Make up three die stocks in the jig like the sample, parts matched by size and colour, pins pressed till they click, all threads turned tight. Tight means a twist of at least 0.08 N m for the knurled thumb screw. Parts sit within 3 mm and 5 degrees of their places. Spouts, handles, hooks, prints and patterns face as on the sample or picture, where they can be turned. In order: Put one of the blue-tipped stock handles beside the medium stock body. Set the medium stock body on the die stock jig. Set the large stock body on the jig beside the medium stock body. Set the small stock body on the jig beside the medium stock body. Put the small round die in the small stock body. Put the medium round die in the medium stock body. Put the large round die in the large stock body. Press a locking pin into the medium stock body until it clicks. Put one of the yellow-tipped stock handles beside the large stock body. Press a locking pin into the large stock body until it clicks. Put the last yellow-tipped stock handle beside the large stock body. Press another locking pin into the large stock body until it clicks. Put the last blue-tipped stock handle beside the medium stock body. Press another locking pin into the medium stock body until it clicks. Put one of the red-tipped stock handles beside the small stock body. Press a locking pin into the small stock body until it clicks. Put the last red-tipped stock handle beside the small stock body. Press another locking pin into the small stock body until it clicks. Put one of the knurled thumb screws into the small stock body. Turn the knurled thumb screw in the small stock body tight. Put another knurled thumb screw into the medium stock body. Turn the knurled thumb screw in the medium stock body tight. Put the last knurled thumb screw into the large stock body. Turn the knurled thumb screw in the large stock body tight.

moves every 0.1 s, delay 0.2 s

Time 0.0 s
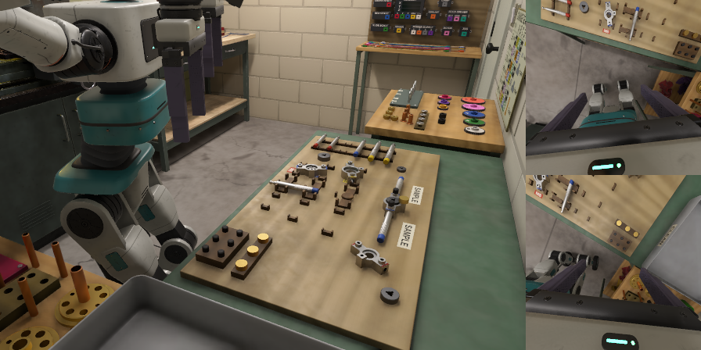C527 R465557411500600500496500400128e398504380 L464550497500600500496500400128e474498570

hold
B504500495
B514500483
B527499467
R502501499 B539498453
R501501498 L502501498 B548498441
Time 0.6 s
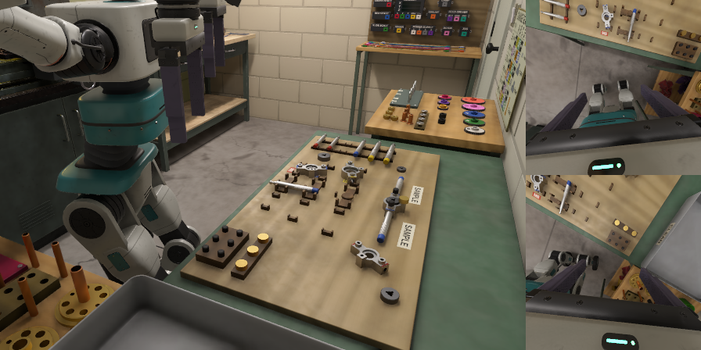C527 R465556406500600500489500401128e397504380 L471549491500600500489500401128e483498565

B554497434
B557496431
B555496433
R499501500 B550497439
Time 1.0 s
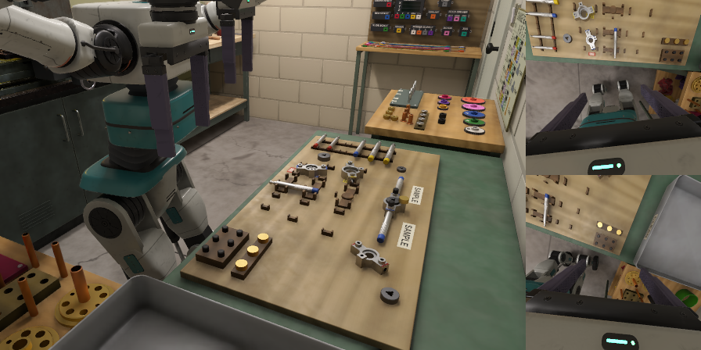C527 R466556391500600500472500404128e393505378 L486549475500600500472500404128e513498543

B541498449
R499499501 B530499462
B517500478
L499499502
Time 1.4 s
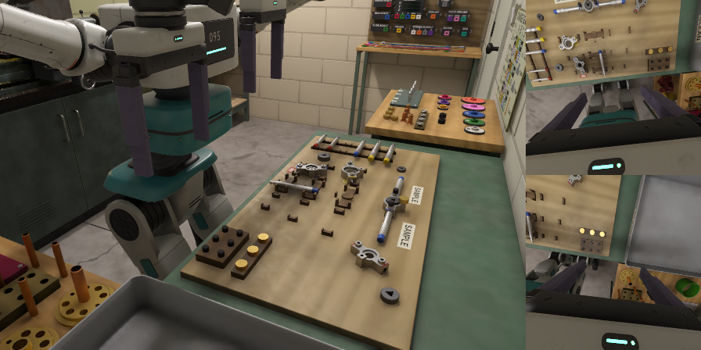C527 R464557378500600500457500410128e390505377 L498550457500600500457500409128e535498521

R500499501
hold
hold
hold
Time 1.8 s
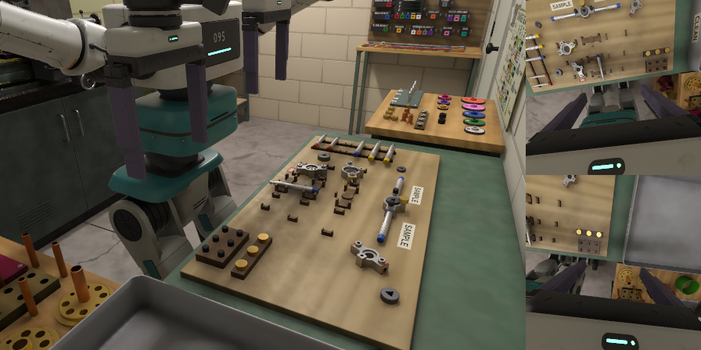C527 R464556378500600500456500410128e390504377 L498549457500600500456500410128e537498519

hold
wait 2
R500501499
R499503499501501500500
R498505499501503499500e496507499
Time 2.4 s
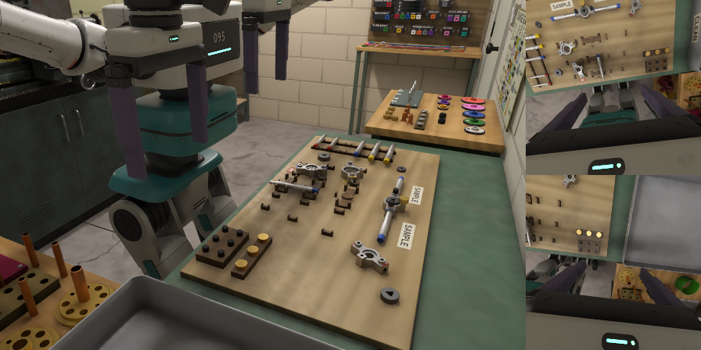C527 R464557378500600500456500410128e390504377 L498549457500600500456500410128e537498519

R497508498501504499500e494508500
R497510498502504499500e494510499
R498512499503504498500e494514498
R499515499504505498500e494517497
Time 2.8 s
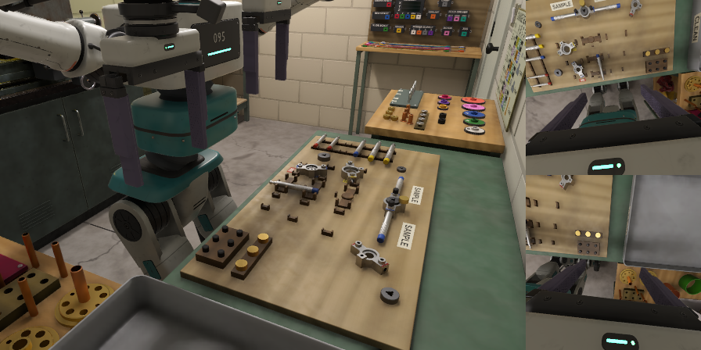C527 R463560377501600502452503412128e388508376 L498549457500600500456500410128e537498519

R499518500504505498500
R501519502504504499500e497521496
R504520505504504499500e500522495
R507522508504503499500e502523494
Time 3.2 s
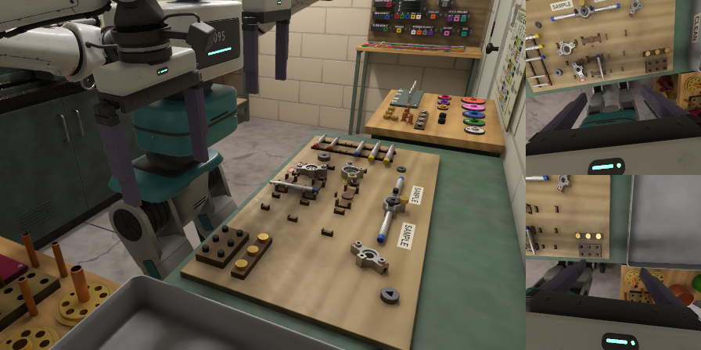C527 R463567377505600508446510416128e386516375 L498550457500600500456500410128e537498519

R510522510504502498500e504523494
R512522513504501499500e507522493
R515521515504499499500e513522491
R517520517503498499500e516521492
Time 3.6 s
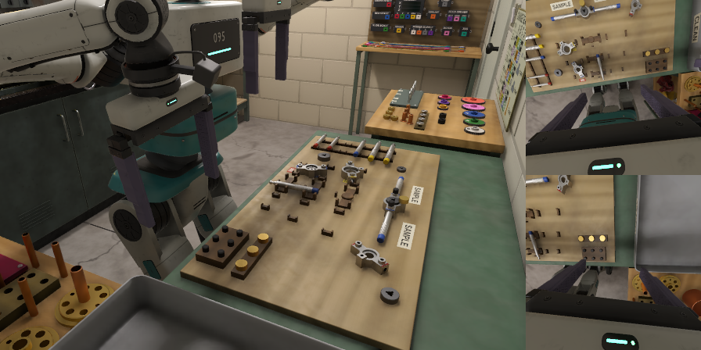C527 R468578382507599515443517419128e389526372 L498549457500600500456500410128e537498519

R518519518502497500500e519518492 Le500500500
R518516518501496500500e521514491
R520514519499495500500e525510491
R518513519498495501500e526506492
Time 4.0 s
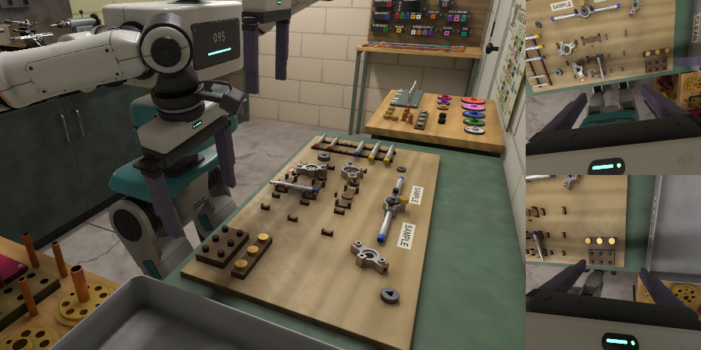C527 R474585389507598518447519417128e397534369 L498549457500600500456500410128e537498519

R516511517497495501500e524501493
R514509514496495501500e523498494
R512507512496495501500e521496495
R510506510495495501500e520494496
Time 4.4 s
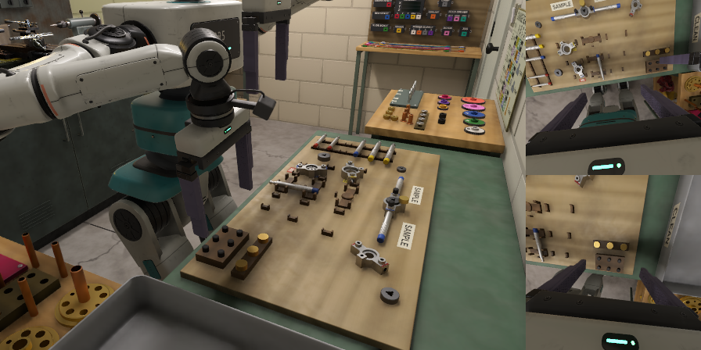C527 R481590397504599514453514413128e408535366 L498550457500600500456500410128e537498519

R508505507495496501500e518492497
R506504505495497501500e516492498
R505503503495497501500e514493498
R504502502496497501500e512492499 Le500499500
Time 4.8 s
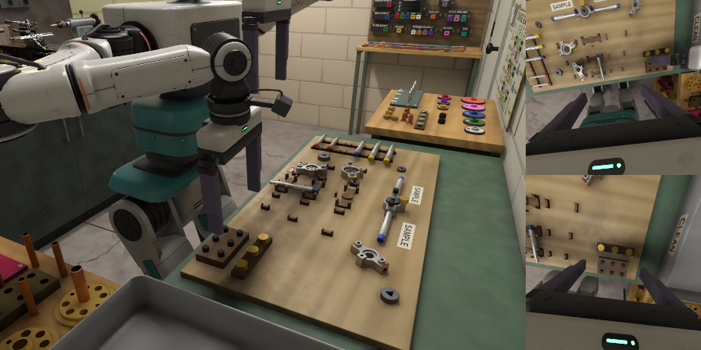C527 R485592400501600506459506409128e416532365 L498549457500600500456500410128e537497519

R503502501496498501500e508493499
R502501500497499500500
hold
hold
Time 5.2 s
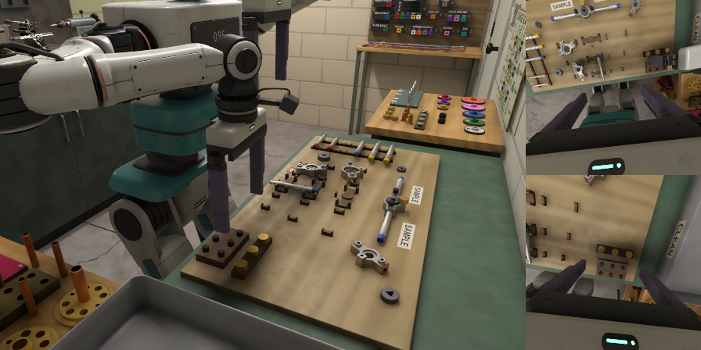C527 R487593401500600500461500408128e420530365 L498549457500600500456500410128e537497519

R502501505 L503504504500499500500
R505503511499500500500 L508509510500498500500
R511505521e524496501 L515517519500497500500
R515507530500500500460 L521525528500495500460
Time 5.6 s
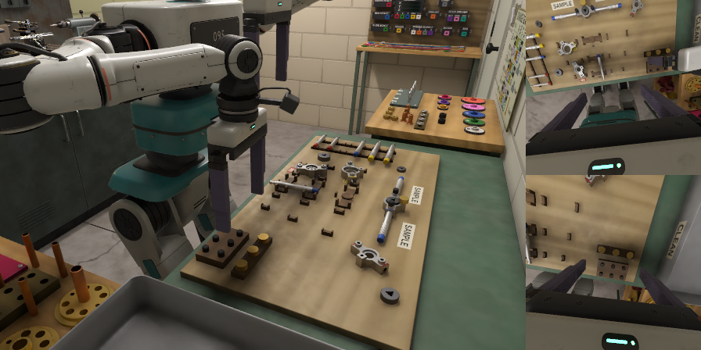C527 R487593403500600500461500408128e423530365 L500551458500600500458500409128e538498521

R519508537500500500460 L527531535500494500460
R521509542500500500460 L529534539500493500460
R521510545 L530536541501493500460
R521510545501499500460 L531536541501493500467e512522550
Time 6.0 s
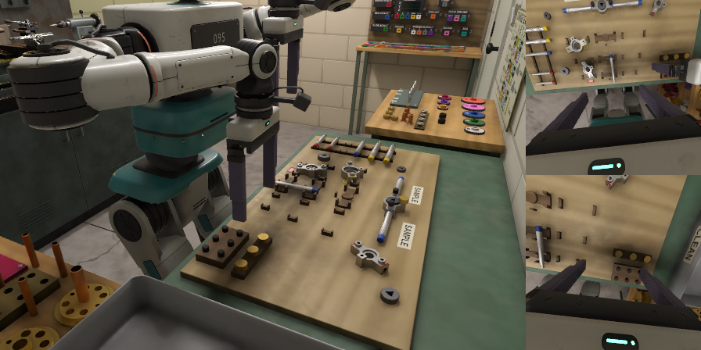C527 R495597418500600499461499408109e441529367 L510564473500600499466499406100e547507538

R521510544501499500460 L531537540501493500500e508522554
R521511544500500500460 L530537540500493500500
R521511545500500499479 L530536541500493500500
R522510544501500499500 L531535541501493500500
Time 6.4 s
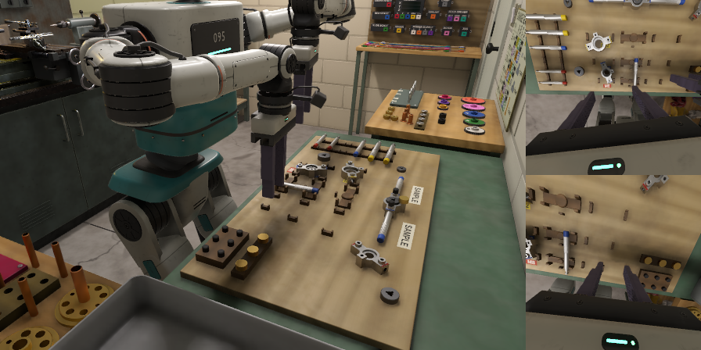C527 R504602438499600499462499408029e463531376 L523580491500600499476499403069e550518561

R521509543 L530535539501493499500
R520509540 L529535537500493499500
R516510533 L524531532500494499500
R511510524 L518525525501495500500
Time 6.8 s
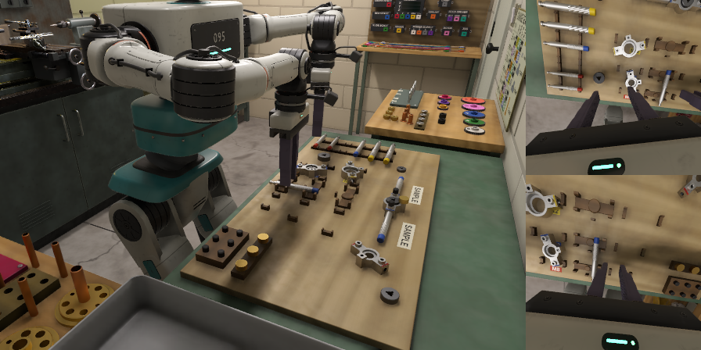C527 R513606459499600499462499408028e479534390 L537598510500600499488499401067e545529583

R507508513 L511517514
R503507506 L505511506500499499500e496501506
R501505502 L502507502
R500503500 L501503500
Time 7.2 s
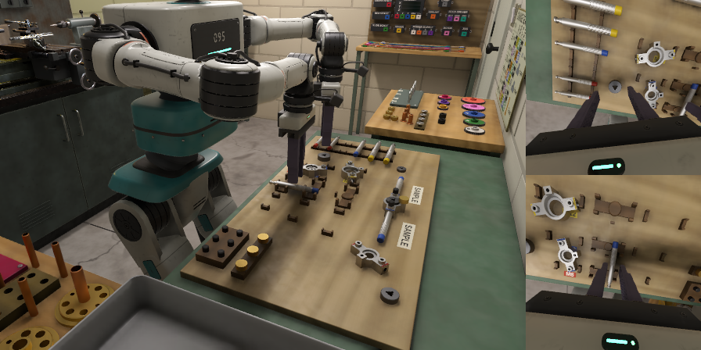C527 R516610464500600500462500408028e484537396 L541605516500600500491500400067e541532591

hold
hold
hold
R500500500
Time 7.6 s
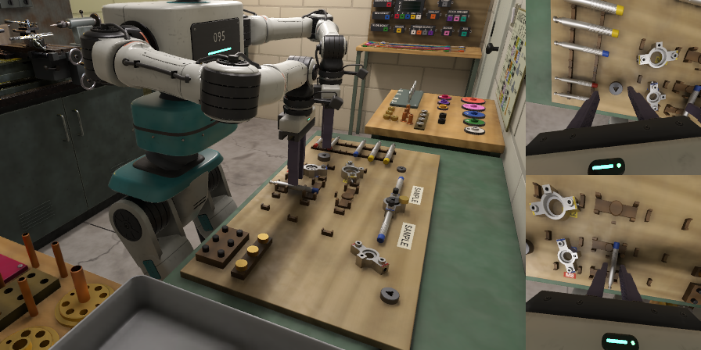C527 R516610464500600500462500408028e484537396 L542605516500600500491500400067e541532591

hold
R500503500
R500509500
R501512500
R501511500
R501508500500500500479
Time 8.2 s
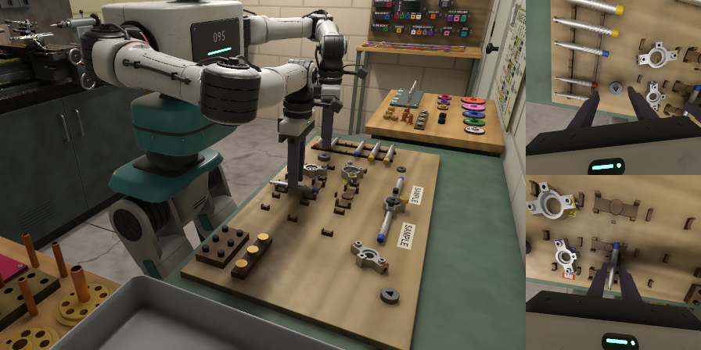C527 R516614464500600500462500408028e484539397 L542605516500600500491500400067e541532591

R501505500
hold
R500501499
hold
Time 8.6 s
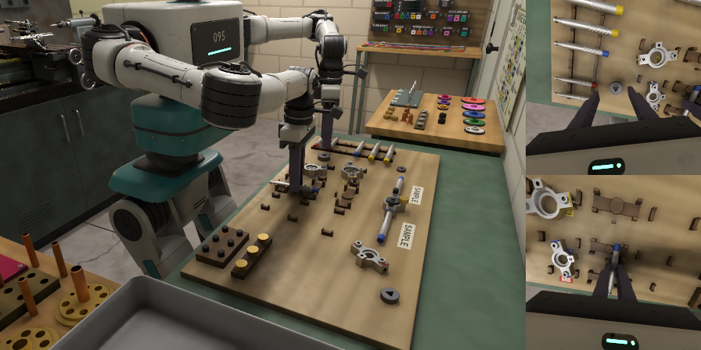C527 R516616464500600500462500408013e484540397 L541605516500600500491500400067e541532591

hold
R500493500 L498500497
R499484499 L497500493
R496476496 L494500488
R490474491 L491501482
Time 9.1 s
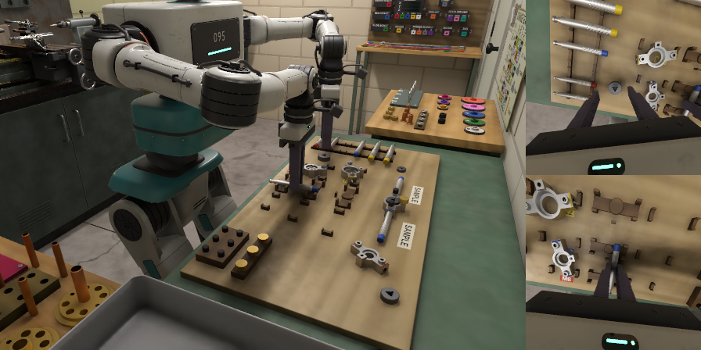C527 R516613464500600500462500408013e484538396 L541605514500600500491500400067e542532589

R481477483 L488501477
R472483475 L487501474
R464490468 L487500472
R460497464e459494466 L487500472e511498468
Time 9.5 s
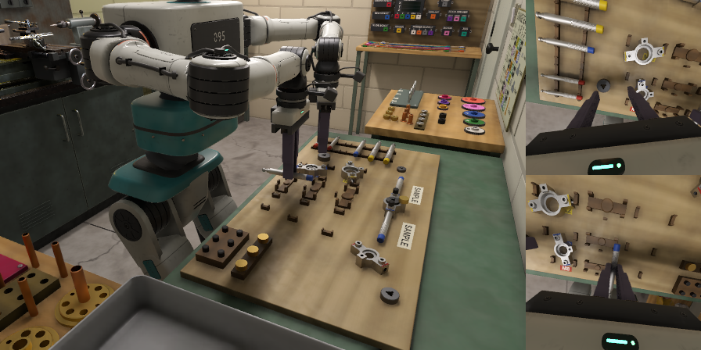C527 R507603455501600500462500408013e477533388 L536606503500600500491500400067e547533579

R460499463 L486500474
R461500465 L487501475
R468502472 L490503479
R477504479 L493504485
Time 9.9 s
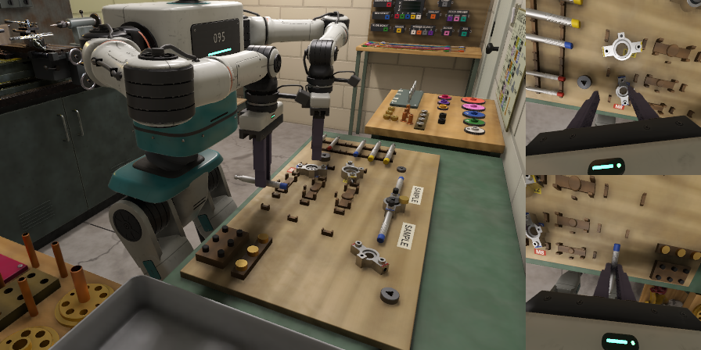C527 R492602441501600500462501408013e458532373 L531606493500600500491500400067e551532565

R487505488 L496506492
R494506495 L498506497
R498505499 L500505499
R500503500 L500503500
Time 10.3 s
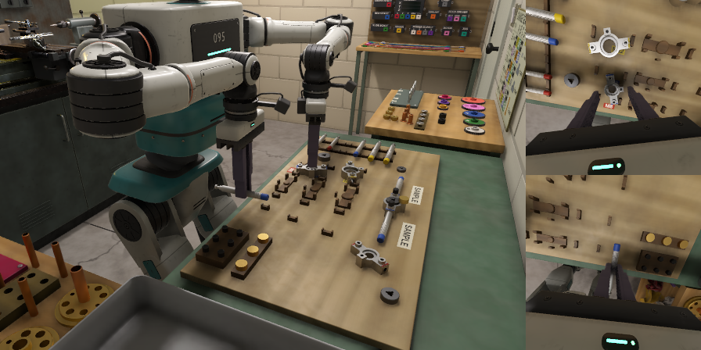C527 R485605435500600500462500408013e448533369 L529608489500600500491500400067e552534560

hold
hold
hold
L500506500
L500511500
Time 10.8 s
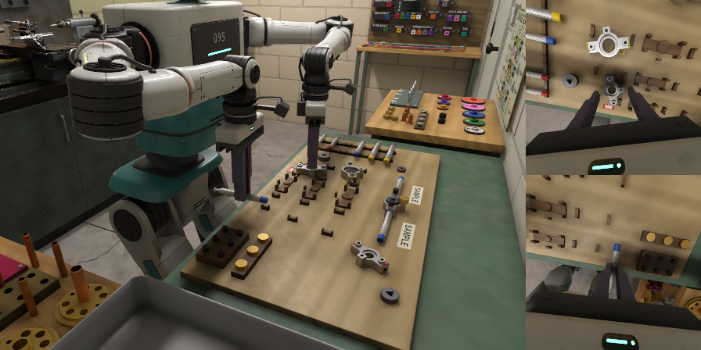C527 R485605435500600500462500408013e448534369 L529609489500600500491500400067e551534560

L500512500
L501509500500500500472
L500506500
L500503500
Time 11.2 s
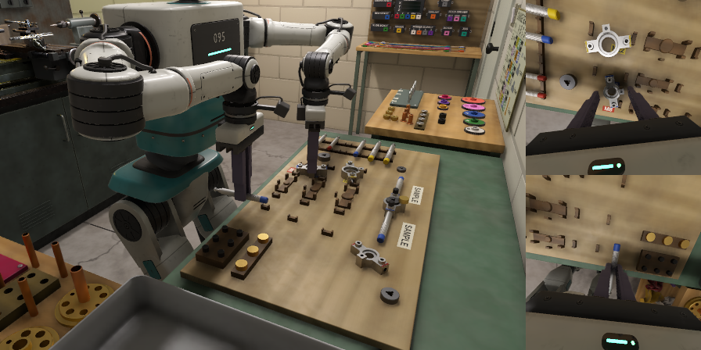C527 R485605435500600500462500408013e448534369 L529613489500600500491500400067e551537560

L500502500
hold
hold
L500493500
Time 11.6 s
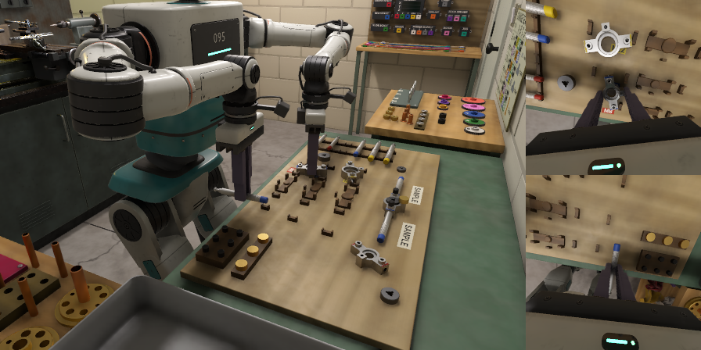C527 R485605435500600500462500408013e448534369 L529614489500600500491500400050e551537560

L500485499500499500500
L500479496500495500500
L500478492500489500500
L500484484500479500500
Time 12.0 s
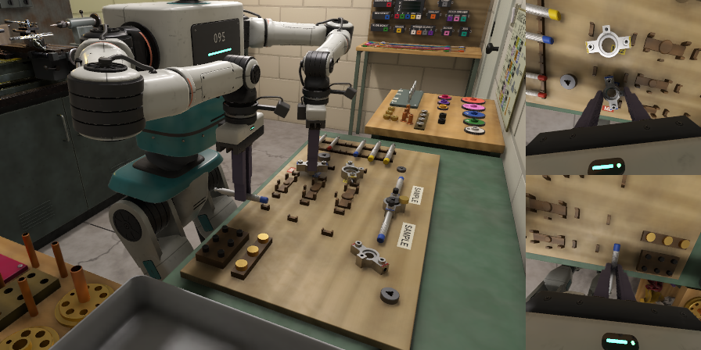C527 R485605435500600500462500408013e448534369 L529609488500600500494500400050e552535559

L499492477500469500500e502493477
L500496472500461500500
L500498469500457500500
L499499468500456500500
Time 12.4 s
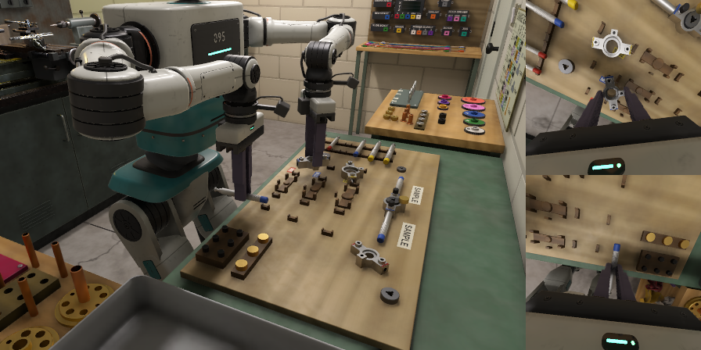C527 R485605435500600500462500408013e448534369 L529605479500600501537501407050e552532550

L499500469499458499500
L499501475499465499500
L500503482499474500500
L500505489499485500500
